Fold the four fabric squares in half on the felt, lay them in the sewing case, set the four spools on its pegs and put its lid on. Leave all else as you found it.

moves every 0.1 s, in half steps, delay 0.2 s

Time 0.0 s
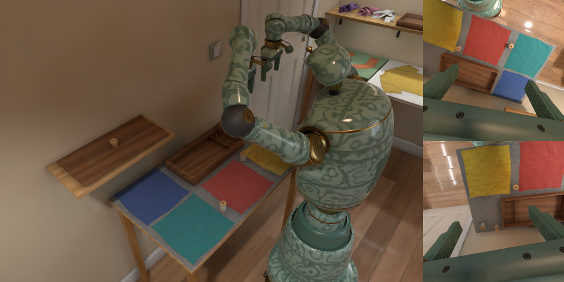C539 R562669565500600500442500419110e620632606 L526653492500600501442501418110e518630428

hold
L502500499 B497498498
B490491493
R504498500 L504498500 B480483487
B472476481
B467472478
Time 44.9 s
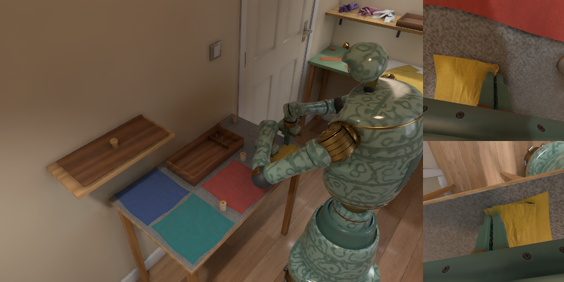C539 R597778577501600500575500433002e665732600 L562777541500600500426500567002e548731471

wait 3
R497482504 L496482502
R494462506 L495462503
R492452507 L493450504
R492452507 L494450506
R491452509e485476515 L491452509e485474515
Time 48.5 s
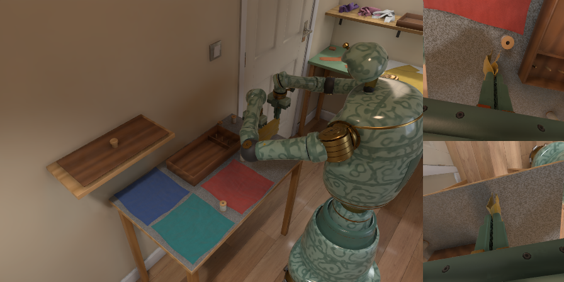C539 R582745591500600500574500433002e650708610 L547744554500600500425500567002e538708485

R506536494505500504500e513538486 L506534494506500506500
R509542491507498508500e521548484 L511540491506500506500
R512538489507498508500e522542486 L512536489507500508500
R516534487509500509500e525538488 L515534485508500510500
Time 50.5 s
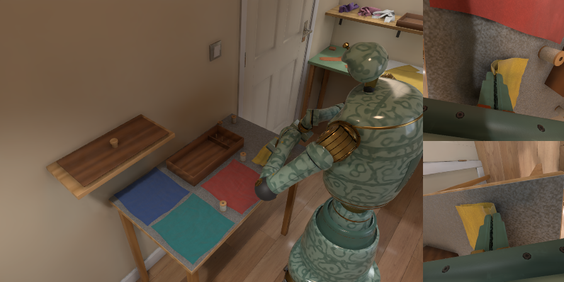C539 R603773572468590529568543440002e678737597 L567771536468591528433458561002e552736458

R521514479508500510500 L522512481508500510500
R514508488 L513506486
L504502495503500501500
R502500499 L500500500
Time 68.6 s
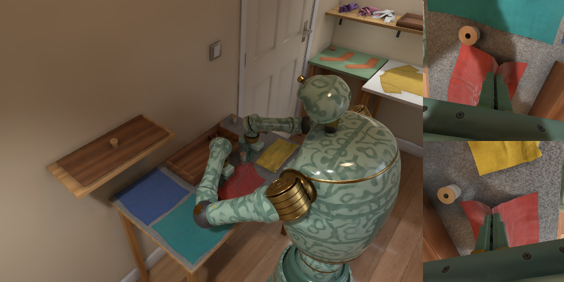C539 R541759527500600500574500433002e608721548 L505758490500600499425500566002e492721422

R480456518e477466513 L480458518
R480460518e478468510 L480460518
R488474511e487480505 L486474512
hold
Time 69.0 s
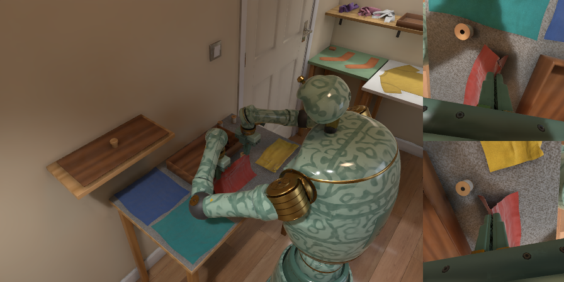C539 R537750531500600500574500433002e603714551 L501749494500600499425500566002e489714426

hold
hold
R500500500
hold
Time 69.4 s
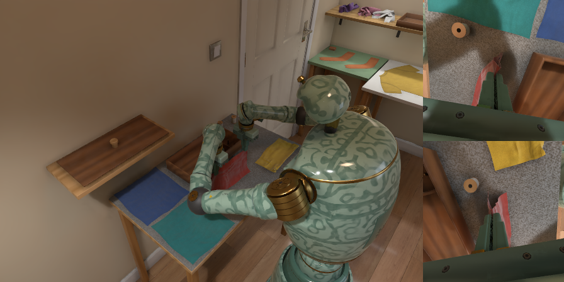C539 R536748532500600500575500433002e603713551 L500747495500600499425500566002e489713426

L502500499
hold
hold
hold
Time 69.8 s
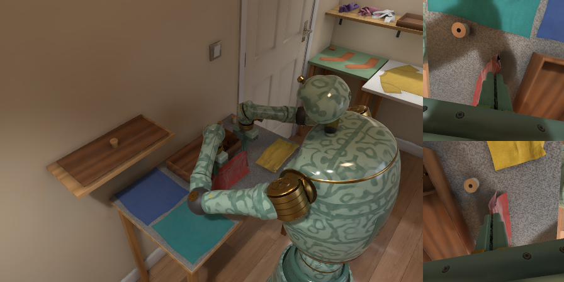C539 R536748532500600500575500433002e603713551 L500747495500600499425500566002e489713426

hold
hold
hold
hold
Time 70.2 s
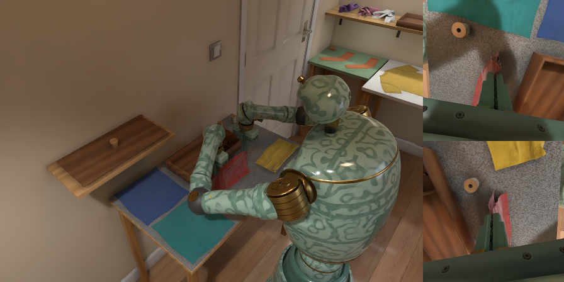C539 R536748532500600500575500433002e603713551 L500747495500600499425500566002e489713426

hold
hold
hold
hold
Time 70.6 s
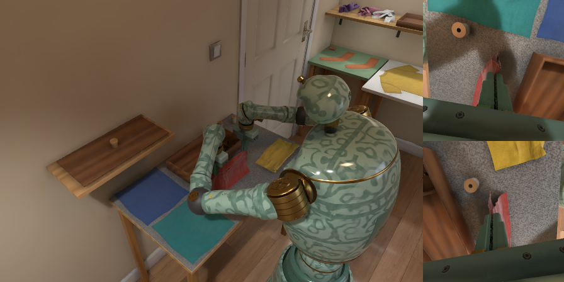C539 R536748532500600500575500433002e603713551 L500747495500600499425500566002e489713426

hold
hold
hold
R494484506 L496484505
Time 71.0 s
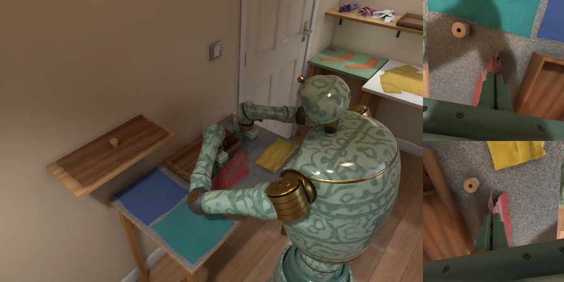C539 R536748532500600500575500433002e603713551 L500747495500600499425500566002e489713426

R490468510 L490470510e486466508
R490470510 L489472509e486466508
R494486506 L493484504
R500504500503500501500 L500502500504500503500
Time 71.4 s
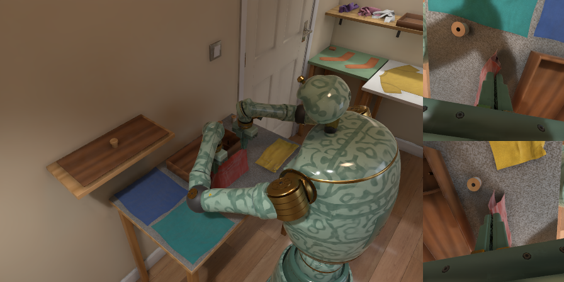C539 R534744534500600500575500433002e601710552 L498743496500600500425500566002e487708428

R506520494505500504500 L506520494505500504500
R510534490507500508500 L510534490506500506500
R514540488508500510500 L514538488507500508500
R517540486509500509500e526546481 L517538486509500509500
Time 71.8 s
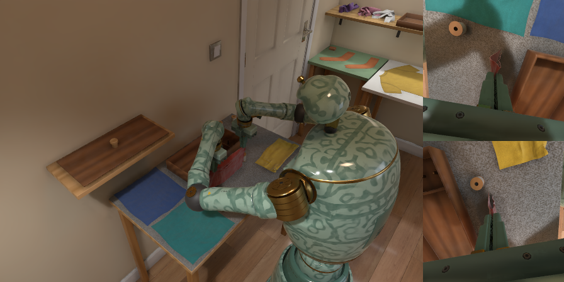C539 R535746534498600502574503433002e603714551 L498745496498600502425497566002e488711426

R518536483509500509500e528546480 L520536482509500509500
R521536479509500509500 L522534478509500511500
R524536478509500509500 L524534478509500511500
R526534477510498510500 L526532477510500510500
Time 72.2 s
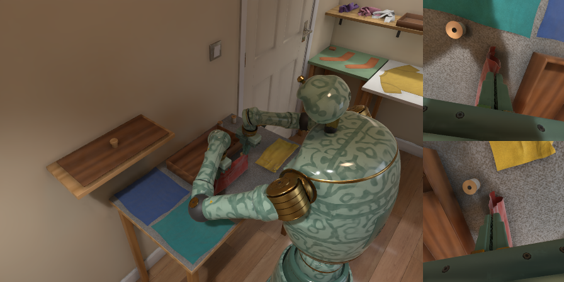C539 R538755530491599508574512434002e609723547 L502753493491599508426488566002e490719420

R528532476510498510500 L528530476510500510500e520540466
R528530476510500510500 L528528476510500510500
R525528475509500511500 L526528477510500510500
R524526478509500511500 L526526477509500511500
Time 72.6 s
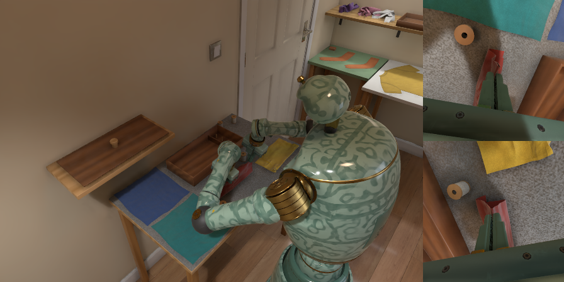C539 R544762525483597515573523435002e617731544 L508761488483597515427477565002e494727413

R524524478510500510500 L524524478508500510500
R524524478509500509500 L524522478509500509500
R522522478509500509500 L524522478509500509500
R522522478510500510500 L524520478509500511500
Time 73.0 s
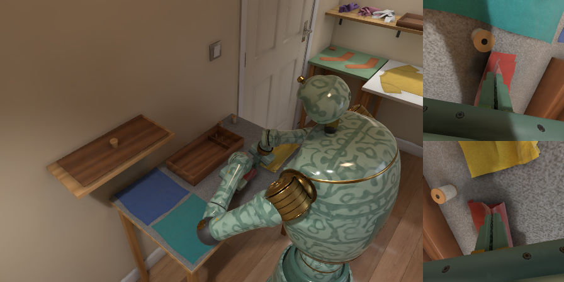C539 R549767521475595522570533437002e625736540 L513766483476595521429468563002e498733406

R525520479509500511500 L522520478509500511500e526528469
R525520479508500510500 L524518478509500509500e528526468
R522518478509500509500 L524516478509500509500
R522516478509500509500 L523516480508500510500
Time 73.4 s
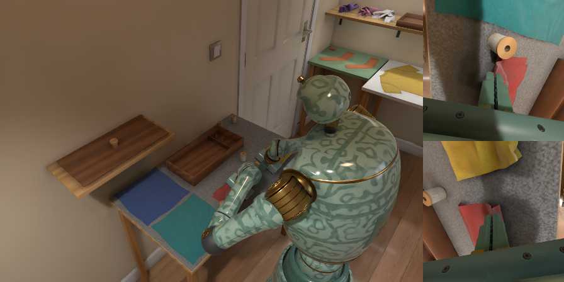C539 R554772516468591528567542439002e632739537 L518771478469591528432458561002e503738400

R522514481508500510500 L522514481508500510500
R514508488 L514508488
hold
hold
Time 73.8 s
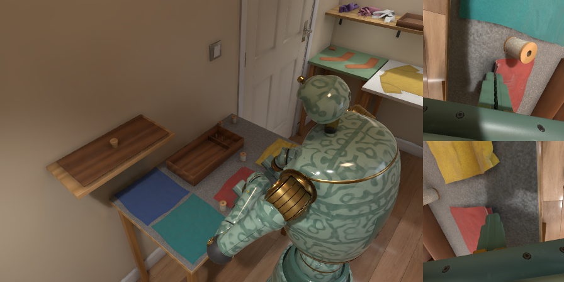C539 R559775512463587533564550442000e637740535 L523774474463587533435450558002e505740396

R500500500
R502498499500500500510 L502498499500500500507
R502498499500500500509
R502498499502500499504 L500498500500500500506
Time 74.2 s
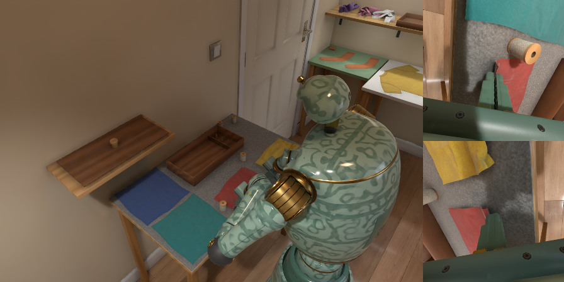C539 R559775512463587533564550442000e637740535 L523774474463587533435450558004e505740396

L499498498
R503498496500500500507 L501498497502500499508
L503498496
R505494497500500500509 L504494498500500500509
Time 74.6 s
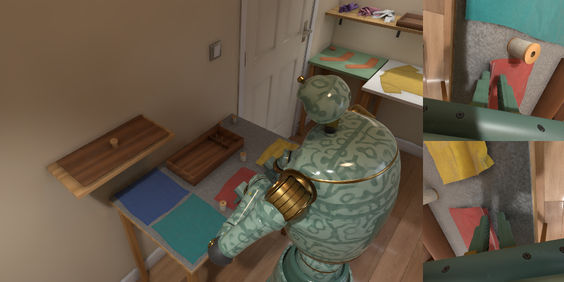C539 R559775512463587533564550442022e637740535 L523774474463587533435450558022e505740396

R506486494 L504486495
R507476492499500498510 L508476493499500498509
R510466490497500495500 L510466490496500497500
R512464489 L510464490496500497500
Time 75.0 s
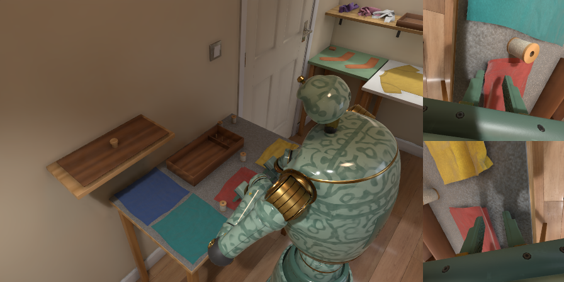C539 R560773511463587533564550442041e637741534 L523772473463587533435450558040e506740396

R506478494499498498500 L506478494
R502492499 L504492498499500498500
hold
hold
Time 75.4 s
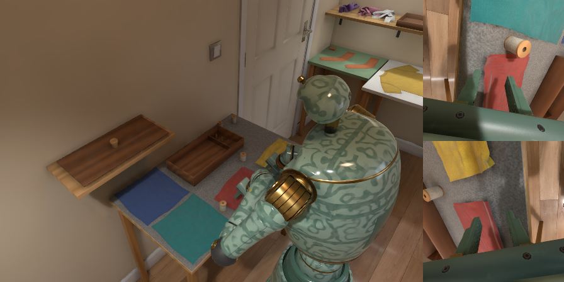C539 R562767509464588531566547442041e637742532 L525766472465588532434453559040e508742396

R492476507493502492506 L490476508494500494507e498498522
R483454514485502485514e448500501 L482456517488500486514e480484546
R475452521483500482500e433476532 L477454524484500484500e455460559
R472460524483500482500e433450560 L472462524481500483500e438442557
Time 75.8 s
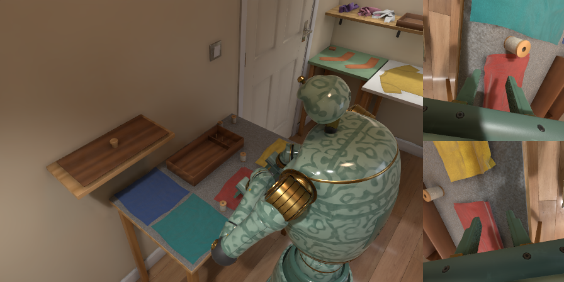C539 R561764510468590529567543440055e632743531 L524763473468590529433457560054e507741401

R472468527483500482500e441438567 L471470525483500482500e441436546
R472476527482500480500e451434559 L469478526482500480500e450438537
R466480530480500481500e456436549 L466484530481502478500e458440535
R464484534480502481500e459438541 L464486534481500478500e469448535
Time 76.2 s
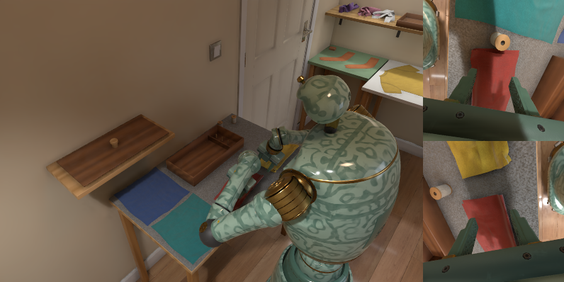C539 R554756516481597518572526436055e619731544 L518755478480597517428474564054e494728411

R460488538479502479500e457444530 L460490538481500478500
R459490537480500481500 L460492538482500480500
R473494522487500489500 L474496523489500488500
R492498507
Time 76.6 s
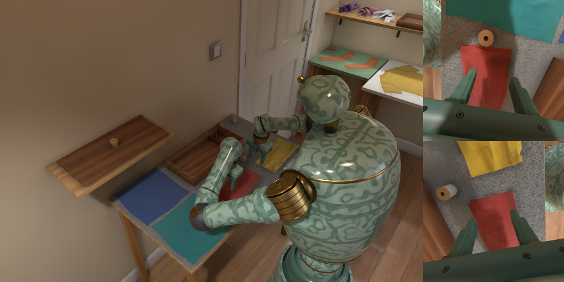C539 R546754523497600503574505433055e610719550 L510753486497600503425495566054e490719419

hold
hold
hold
B500505500
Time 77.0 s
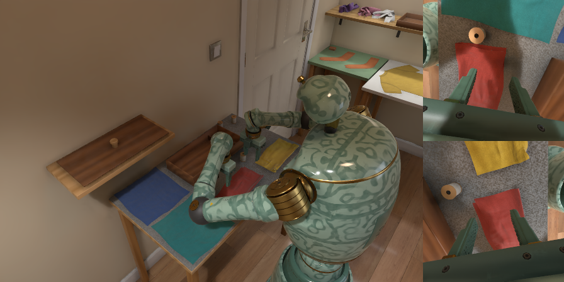C539 R544753525500600500574500433055e609719550 L507752488500600500425500566054e490718421

B500515500
B500526500
B501536500
B501545500
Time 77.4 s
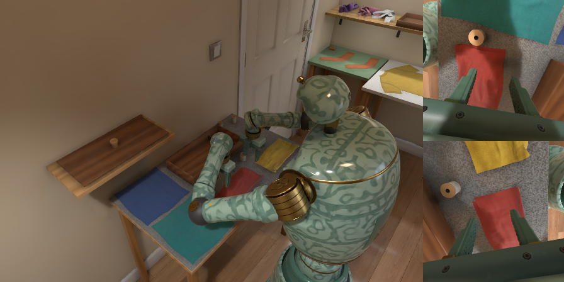C539 R541754523499600500574500433055e605719546 L505752485500600500425500566054e486718416

B501552500
B500557500
B500560499
B501562499
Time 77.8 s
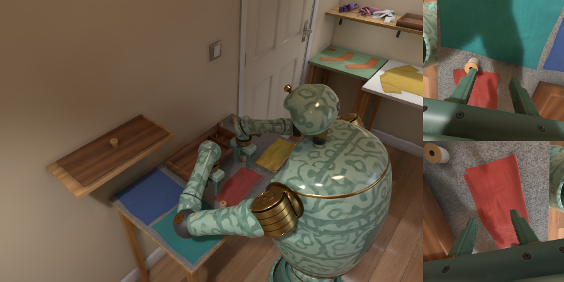C539 R530754510500600500574500433055e594719535 L493753472500600500425500566054e476718405

B501561500
B501558500
B501553500
B501546500
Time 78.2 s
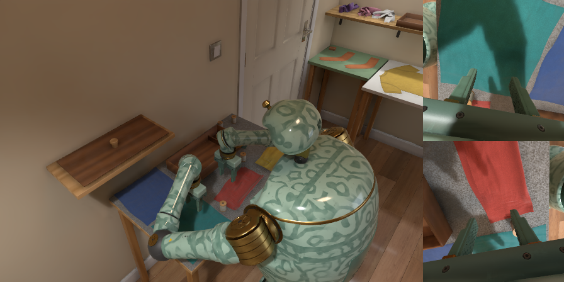C539 R510754488500600500574500433055e573719511 L473753450500600500425500566054e454718381

B500538500
B500529500
B500518500
B500507500
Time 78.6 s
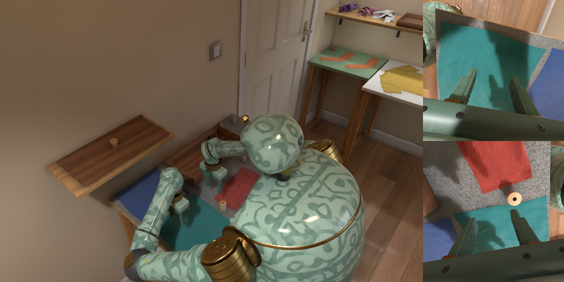C539 R497754474500600500574500433055e561719498 L461753437500600500425500567054e443718369

hold
hold
hold
hold
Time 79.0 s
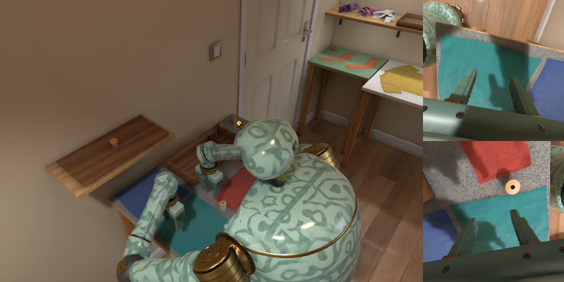C539 R495754472500600500574500433055e560719497 L459753435500600500425500567054e441718367

hold
hold
R499528494 L500528496
R498556488 L500556491
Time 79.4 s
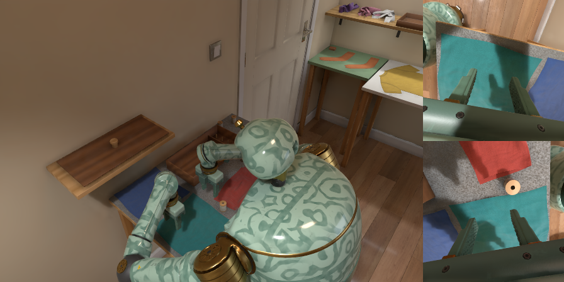C539 R495754472500600500574500433055e560719497 L459753435500600500425500567054e441718367

R497566486 L500564488
R497558490e508548461 L500558491e532546480
R499552489 L501552493e532542483
R500546491 L501546493e526534485
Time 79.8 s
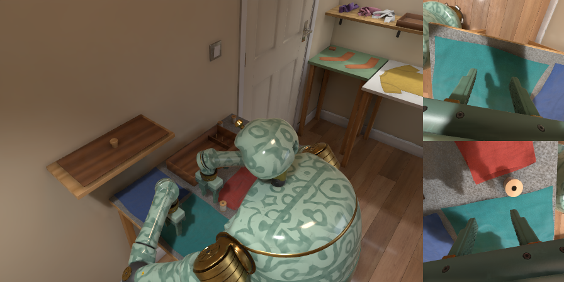C539 R495765470500600499574500433055e562728490 L459764433500600500425500567054e447728364

R499538494 L500536496e521524488
R498530496 L500530496
R499524498 L501524497
R500518500 L500518500
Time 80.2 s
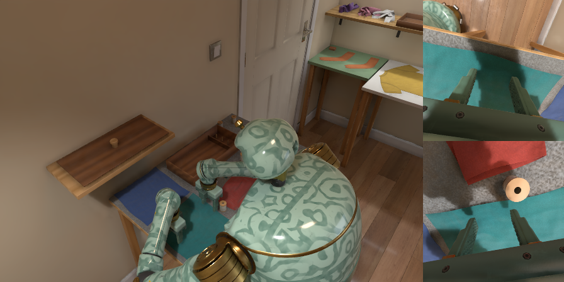C539 R494774469500600500574500433055e563734484 L458773432500600500425500567054e452733361

R502514499 L500514500
R502510499 L502512499
R500508500 L500508500
R500506500 L500504500
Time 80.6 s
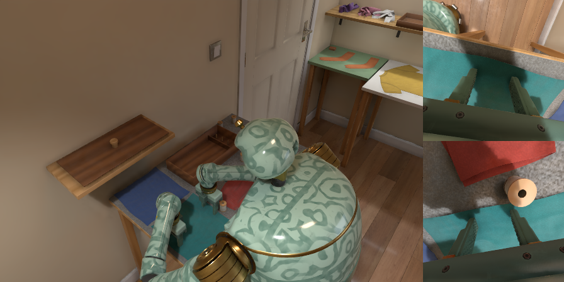C539 R494778468500600500574500433055e564736483 L458777432500600500425500567054e454735360

R500504500500500500497
R500504500500500500496
hold
R500504500500500500503
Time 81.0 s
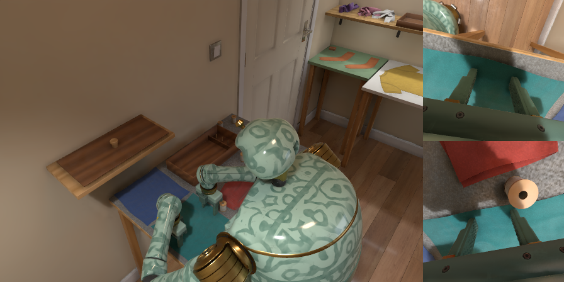C539 R494779468500600500574500433052e564736483 L458778432499600500425499567054e454735360

hold
hold
R500504500500500500490 L500504500499500498490
hold
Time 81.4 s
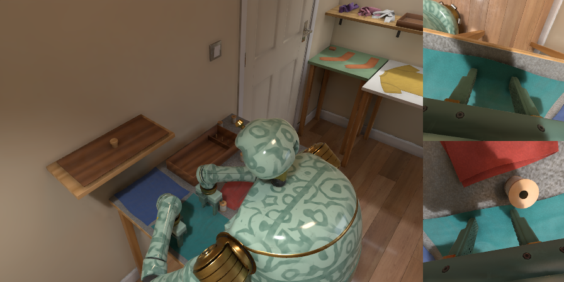C539 R494779468500600500574500433054e564736483 L458778432499600500425499567054e454735360

hold
hold
R502504499500500500490 L502504499500500500491
hold
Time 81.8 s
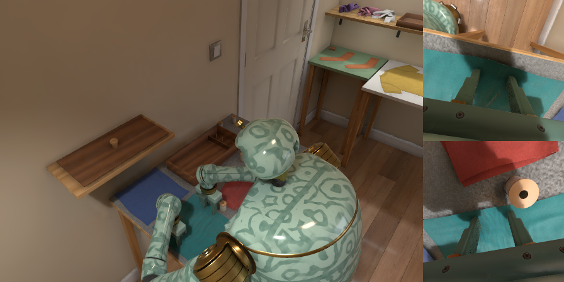C539 R494779468500600500574500433045e564736483 L458778432500600500425499567044e454735361

L502504499499500498500
R500504500500500500490 L502504499499500498490
hold
hold
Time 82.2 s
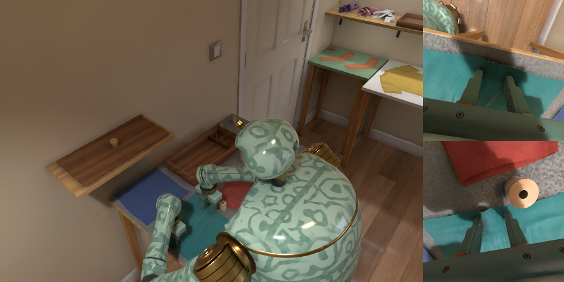C539 R494779468500600500574500433026e564736483 L458778432499600500425499567026e454735361

hold
R500504500501500502491 L504504498499500498490
hold
hold
hold
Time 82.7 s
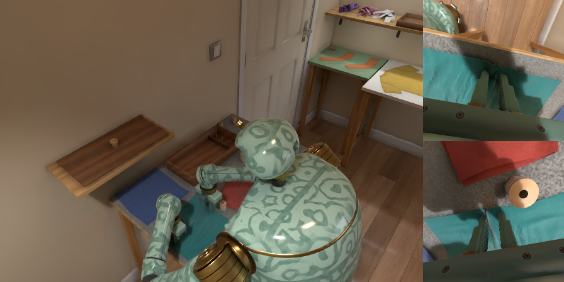C539 R494779468500600500574501433018e564736483 L458778432500600500425499567017e454735360

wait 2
R502504499500500500491 L502504499499500498492
R502504499500500500491 L502504499499500498492
L501504497500500500495
L501504497500500500495
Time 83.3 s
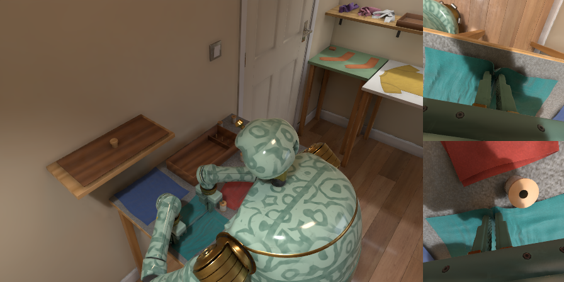C539 R494778468500600500574501433008e564736483 L458778432500600500425500567010e454735361

hold
hold
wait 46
R502488499 L501488497
R501472502 L499474498
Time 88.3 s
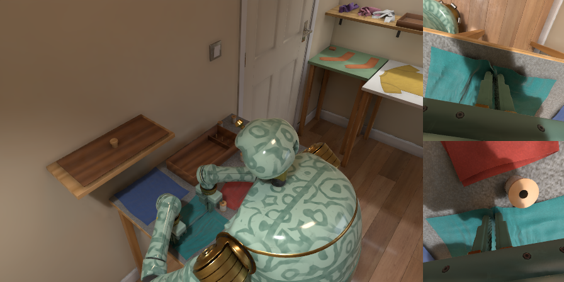C539 R494778468499600500574501433008e564736483 L458778432500600501425499567006e454735360

R499462503500500500495 L498462501
R498458501 L498458501
R496456502 L499456503
R497456504e487476518 L497456504e482476512
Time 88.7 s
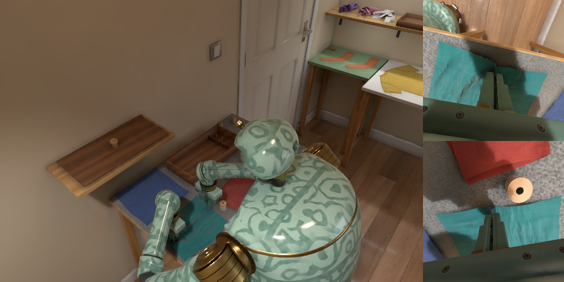C539 R494772469499600500574501433002e562732486 L458771432500600501425500567002e450732361

R496454505e486474519 L496454505e480474513
R494452506 L494454506e476468515
R493450508 L492452507e475464516
R491450509 L489450509
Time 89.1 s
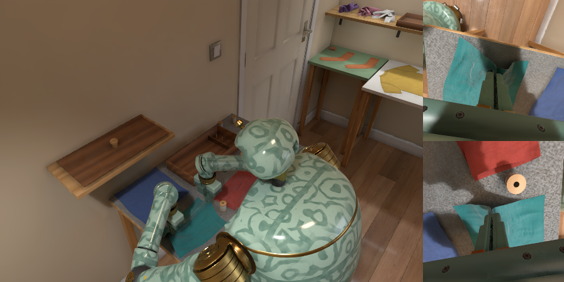C539 R493762470499600501574501433002e559726491 L457761433500600500425500567002e445726364

R490448510 L488448511
R488446511e482440530 L486446512e470440516
R484442513498502501500 L484444513
R484446513 L486448512
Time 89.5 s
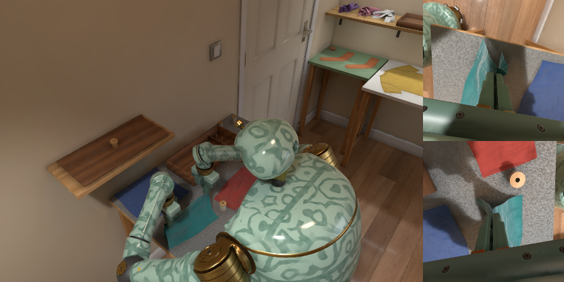C539 R490751472500600501575501433002e555716497 L455750435500600500425500567002e439715367

R492466507 L492468507
L496488502
R500498500 L500498500
hold
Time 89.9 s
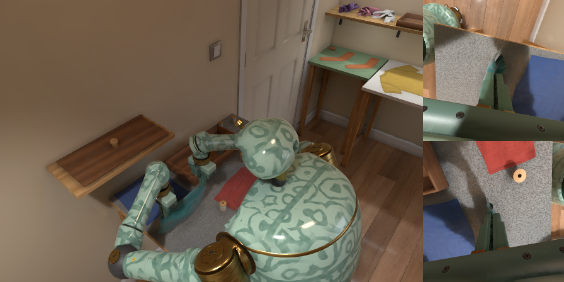C539 R488743474499600500574500433002e553709500 L453743437500600500425500566002e437709369

hold
hold
hold
hold
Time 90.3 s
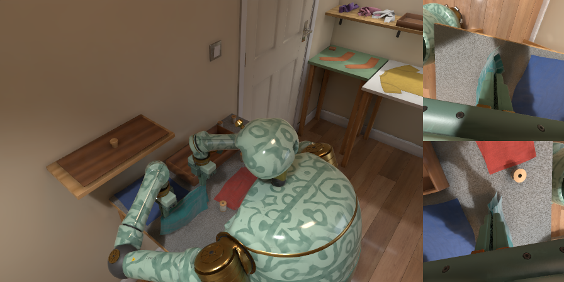C539 R488743474499600500574500433002e553709500 L453743437500600500425500566002e437709369

hold
hold
hold
hold
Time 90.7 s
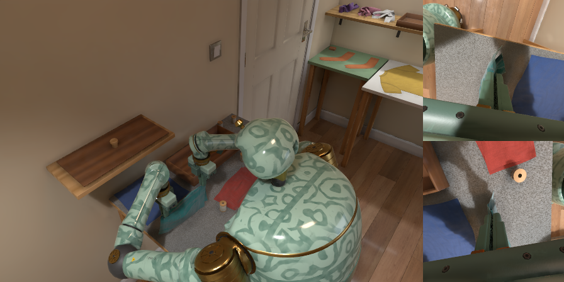C539 R488743474499600500574500433002e553709499 L453743437500600500425500566002e437709369

hold
hold
hold
hold
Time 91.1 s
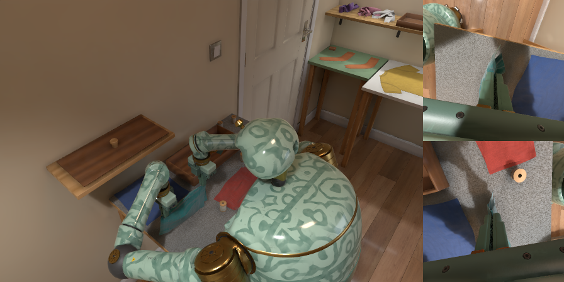C539 R488743474499600500574500433002e553709499 L453743437500600500425500566002e437709369

hold
R502518495503500501500 L502516495502500504500
R503536489505500504500 L503534489504500507500
R504540486507500508500 L504540486507500508500
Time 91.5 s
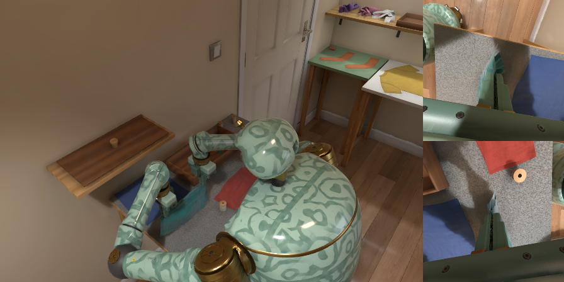C539 R488744474499600500574501433002e553709499 L453743437500600501425500566002e437709369

R507538487507500508500e517544481 L508536486507500508500e517544477
R513536486508498507500e520544482 L513534486507500508500
R516534484508498507500 L516534484508500507500
R520532482509500509500 L520532482508500507500
